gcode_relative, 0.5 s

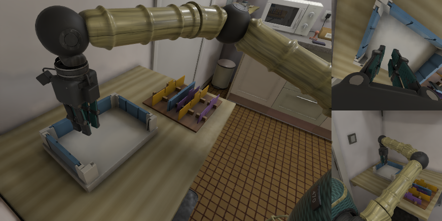R 763 177 124, 1 1 -100, 15 -99 -1, 20. Camera 427 373 471, 36 -69 -63, -84 -53 10

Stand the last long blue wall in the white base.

G91 G1 X-24.7 Y-117.4 Z-0.3 A0.0 B0.1 C21.4 S20.1
